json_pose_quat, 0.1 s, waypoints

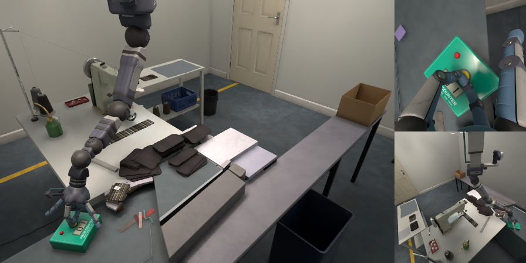R 529 -249 769, 44 -21 -87, -86 18 -47, 0, tips 0 -6 146, 105 0 137, 0 4 146, -110 0 133. Base. Camera 1233 212 1621, -84 3 -54, 4 100 -1
{"arm": {"position": [0.529, -0.249, 0.769], "rotation": [0.110, -0.600, 0.760, -0.225], "gripper": 0.000, "thumb": [0.000, -0.006, 0.146], "index": [0.105, 0.000, 0.137], "middle": [0.000, 0.004, 0.146], "ring": [-0.110, 0.000, 0.133]}, "base": [0.000, 0.000, 0.000]}

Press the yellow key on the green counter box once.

{"arm": {"position": [0.528, -0.248, 0.765], "thumb": [0.000, -0.004, 0.144], "index": [0.106, 0.000, 0.137], "middle": [0.000, 0.001, 0.144], "ring": [-0.101, 0.000, 0.139]}}
